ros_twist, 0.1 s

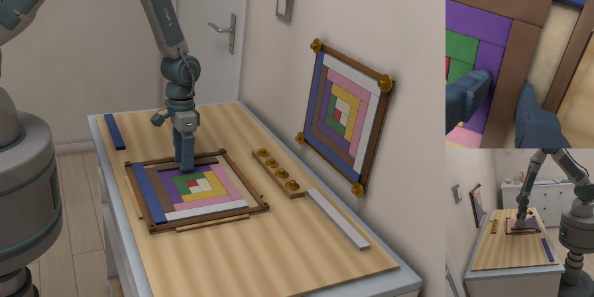R 484 -28 834, 0 -12 -99, 0 99 -12, 34. Base. Camera 171 -997 1446, 35 80 -49, 93 -37 6

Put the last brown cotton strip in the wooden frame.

twist: {linear: {x: 0.000, y: -0.001, z: 0.023}, angular: {x: 0.00, y: 0.00, z: 0.00}}
gripper: {position: 0.034}
cmd_vel: {linear: {x: 0.000, y: 0.000}, angular: {z: 0.00}}
